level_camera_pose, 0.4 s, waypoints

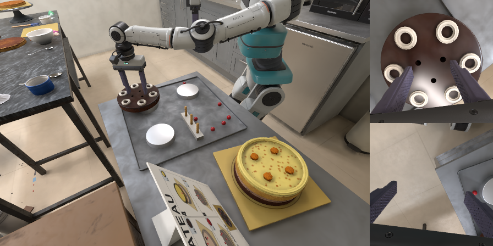R 43 327 1000, 0 100 0, -8 0 -100, 128. L -247 469 686, 0 100 0, -99 0 11, 70. Base. Camera 545, -3 71 70, 100 5 0
R511582500500600500492500400128 L438617422500600500401500511070 B500500500

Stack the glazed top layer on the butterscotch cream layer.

L438619422500600500401500511090
